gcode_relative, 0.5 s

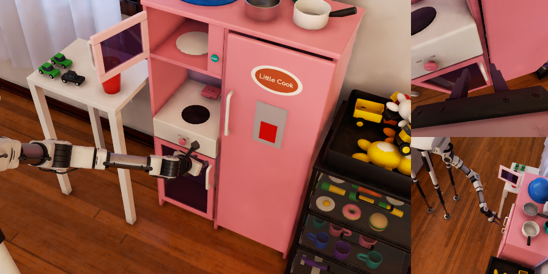R 876 -275 562, 81 -10 -58, -14 -99 -2, 40. Camera -172 -802 1833, 64 31 -70, 45 -89 2

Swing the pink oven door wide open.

G91 G1 X0.1 Y0.2 Z-19.6
